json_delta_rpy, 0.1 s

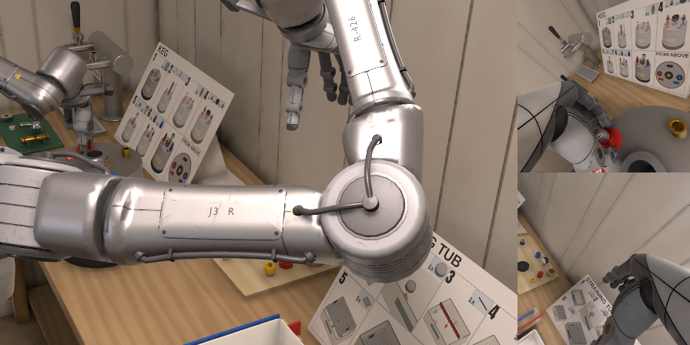R 500 -332 538, 0 0 -100, 100 0 0, 104, tips 9 -10 133, 25 112 135, 7 113 135, -11 113 131. L 616 329 223, 0 -2 -100, -70 -71 1, 29, tips 15 -28 134, 25 -74 135, 7 -73 135, -11 -43 71. Base. Camera -356 -888 980, 70 53 -48, 62 -79 3

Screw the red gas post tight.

{"right": {"position": {"x": 0.2, "y": -0.4, "z": -0.2}}, "left": {"position": {"x": -0.2, "y": -0.6, "z": 0.4}, "rotation": {"roll": 0.0, "pitch": -0.1, "yaw": 3.2}}}
